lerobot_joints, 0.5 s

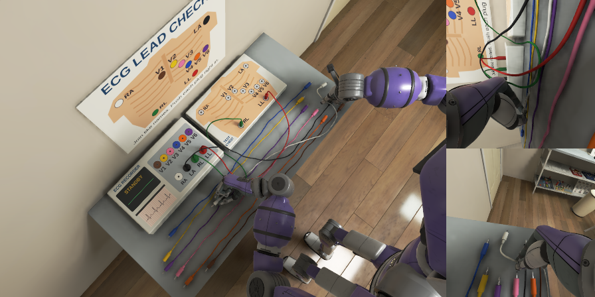R joints 60 65 -51 108 51 -93 153, 451 -362 37, 32 27 -91, -32 -87 -37, 0, tips 12 40 126, 17 51 125, 6 44 67, -10 42 59. L joints 56 18 -65 95 -30 -104 29, 506 156 26, 12 81 -57, -99 8 -8, 0, tips 13 -35 124, 16 -56 126, 7 -44 63, -10 -43 56. Torso joints 452. Base. Camera 401 243 1054, 20 -21 -96, -75 -66 -1
{"right_j1.pos": 59.9, "right_j2.pos": 65.2, "right_j3.pos": -51.4, "right_j4.pos": 108.2, "right_j5.pos": 50.6, "right_j6.pos": -92.8, "right_j7.pos": 153.0, "right_grip.pos": 0, "right_thumb_x.pos": 11.8, "right_thumb_y.pos": 40.3, "right_thumb_z.pos": 125.9, "right_index_x.pos": 16.7, "right_index_y.pos": 50.7, "right_index_z.pos": 125.4, "right_middle_x.pos": 6.3, "right_middle_y.pos": 44.1, "right_middle_z.pos": 66.7, "right_ring_x.pos": -10.2, "right_ring_y.pos": 42.1, "right_ring_z.pos": 59.3, "left_j1.pos": 55.7, "left_j2.pos": 17.9, "left_j3.pos": -64.7, "left_j4.pos": 95.3, "left_j5.pos": -29.8, "left_j6.pos": -103.7, "left_j7.pos": 28.7, "left_grip.pos": 0, "left_thumb_x.pos": 12.7, "left_thumb_y.pos": -34.8, "left_thumb_z.pos": 124.4, "left_index_x.pos": 16.1, "left_index_y.pos": -55.8, "left_index_z.pos": 125.6, "left_middle_x.pos": 6.7, "left_middle_y.pos": -44.3, "left_middle_z.pos": 63.4, "left_ring_x.pos": -10.0, "left_ring_y.pos": -42.5, "left_ring_z.pos": 55.9, "t1.pos": 451.9, "forward.pos": 0.0, "left.pos": 0.0, "turn_left.pos": 0.0}

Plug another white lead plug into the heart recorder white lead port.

{"right_j1.pos": 60.0, "right_j2.pos": 65.3, "right_j3.pos": -51.3, "right_j4.pos": 108.4, "right_j5.pos": 50.7, "right_j6.pos": -93.0, "right_j7.pos": 153.0, "right_grip.pos": 1, "right_thumb_x.pos": 15.2, "right_thumb_y.pos": 51.7, "right_thumb_z.pos": 122.9, "right_index_x.pos": 17.7, "right_index_y.pos": 42.6, "right_index_z.pos": 122.5, "right_middle_x.pos": 6.3, "right_middle_y.pos": 44.1, "right_middle_z.pos": 66.2, "right_ring_x.pos": -10.2, "right_ring_y.pos": 42.1, "right_ring_z.pos": 59.4, "left_j1.pos": 56.4, "left_j2.pos": 19.8, "left_j3.pos": -65.3, "left_j4.pos": 96.7, "left_j5.pos": -28.4, "left_j6.pos": -103.9, "left_j7.pos": 29.3, "left_grip.pos": 0, "left_thumb_x.pos": 15.8, "left_thumb_y.pos": -47.9, "left_thumb_z.pos": 120.4, "left_index_x.pos": 18.1, "left_index_y.pos": -43.5, "left_index_z.pos": 120.9, "left_middle_x.pos": 6.6, "left_middle_y.pos": -44.2, "left_middle_z.pos": 63.2, "left_ring_x.pos": -9.9, "left_ring_y.pos": -42.6, "left_ring_z.pos": 55.8, "t1.pos": 451.0, "forward.pos": 0.1, "left.pos": 0.1, "turn_left.pos": 0.0}
